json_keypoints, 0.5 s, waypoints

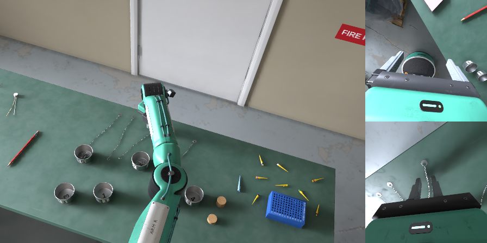R 713 -657 19, 1 -3 -100, -90 -43 0, 25. L 665 7 192, 0 0 -100, 2 -100 0, 110. Camera -33 -263 1138, 51 -36 -78, -47 -88 10
{"right": {"points": [712.0, -653.4, 139.0, 733.5, -647.6, 19.0, 693.0, -666.9, 19.2]}, "left": {"points": [664.5, 7.9, 312.2, 666.0, -57.6, 192.5, 663.4, 72.4, 191.9]}}

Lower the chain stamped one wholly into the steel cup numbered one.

{"right": {"points": [714.3, -661.0, 131.9, 736.5, -656.8, 11.9, 696.3, -676.8, 12.2]}, "left": {"points": [664.4, 8.0, 312.3, 665.9, -57.5, 192.6, 663.3, 72.4, 192.0]}}
